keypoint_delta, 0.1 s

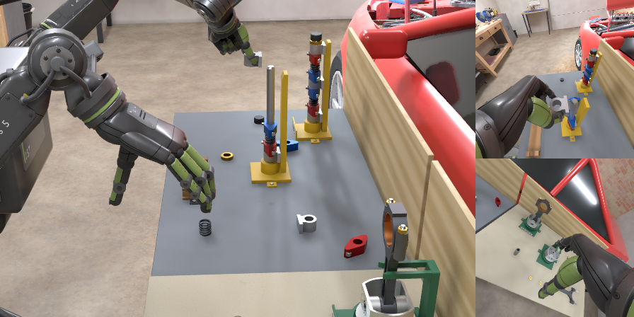R -108 438 747, 0 100 0, 100 0 2, 96, tips 15 -12 123, 21 106 124, 4 106 125, -13 107 122, -28 104 102. L 20 493 1474, 47 87 14, 28 0 -96, 15, tips 15 -25 124, 15 -66 125, 7 -44 63, -10 -42 56, -22 -41 51. Base. Camera 816, -1 46 89, 100 2 0

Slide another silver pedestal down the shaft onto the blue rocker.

R500500500499500500500499500 L503498503497499518504499489t501483495i503517495m500500501r500500500l500500500 B500500500
